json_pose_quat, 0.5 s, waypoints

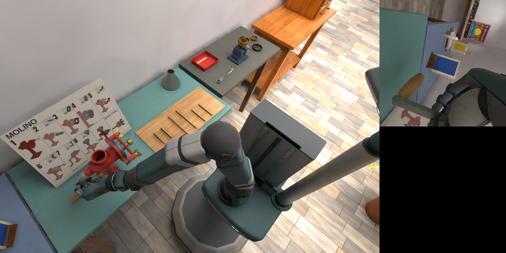R 472 -417 126, 11 -87 -48, 99 10 5, 4, tips 14 36 124, 22 54 124, 5 54 125. Base. Camera 426 3 944, -44 -34 -83, -70 71 9
{"arm": {"position": [0.472, -0.417, 0.126], "rotation": [0.393, 0.584, 0.630, -0.328], "gripper": 0.004, "thumb": [0.014, 0.036, 0.124], "index": [0.022, 0.054, 0.124], "middle": [0.005, 0.054, 0.125]}, "base": [0.000, 0.000, 0.000]}

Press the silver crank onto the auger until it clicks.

{"arm": {"position": [0.471, -0.415, 0.124], "rotation": [0.393, 0.583, 0.631, -0.328], "gripper": 0.023, "thumb": [0.015, 0.024, 0.124], "index": [0.023, 0.068, 0.125], "middle": [0.003, 0.069, 0.125]}}
